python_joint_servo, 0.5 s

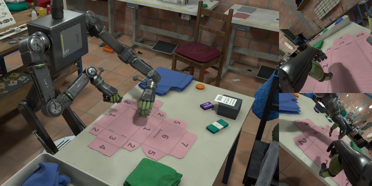R joints 26 14 -78 119 -14 -95 68, 333 38 53, 14 1 -99, 98 17 14, 28, tips 16 17 106, 16 77 107, 6 44 74, -10 40 66, -21 39 60. L joints 39 24 -44 72 92 -55 -61, 526 35 60, 5 -38 -92, -27 88 -38, 54, tips 15 -12 124, 21 -80 125, 4 -82 125, -12 -82 122, -27 -87 110. Torso joints 437. Base. Camera 1168 -1151 1059, -41 73 -54, 87 50 2
right.servo_j([0.454, 0.252, -1.361, 2.083, -0.244, -1.656, 1.180])
right.gripper.move(0.028)
right.move_thumb(0.016, 0.017, 0.106)
right.move_index(0.016, 0.077, 0.107)
right.move_middle(0.006, 0.044, 0.074)
right.move_ring(-0.010, 0.040, 0.066)
right.move_little(-0.021, 0.039, 0.060)
left.servo_j([0.676, 0.412, -0.760, 1.259, 1.614, -0.956, -1.071])
left.gripper.move(0.054)
left.move_thumb(0.015, -0.012, 0.124)
left.move_index(0.021, -0.080, 0.125)
left.move_middle(0.004, -0.082, 0.125)
left.move_ring(-0.012, -0.082, 0.122)
left.move_little(-0.027, -0.087, 0.110)
torso.move(0.437)
base.move(0.000, 0.000, 0.000)

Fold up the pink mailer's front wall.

right.servo_j([0.438, 0.266, -1.369, 2.052, -0.263, -1.606, 1.201])
right.move_thumb(0.017, 0.017, 0.106)
right.move_ring(-0.010, 0.040, 0.065)
left.servo_j([0.660, 0.388, -0.755, 1.203, 1.623, -0.948, -1.133])
left.gripper.move(0.038)
left.move_thumb(0.015, -0.019, 0.124)
left.move_index(0.021, -0.070, 0.125)
left.move_middle(0.004, -0.072, 0.125)
left.move_ring(-0.012, -0.072, 0.122)
left.move_little(-0.027, -0.086, 0.109)
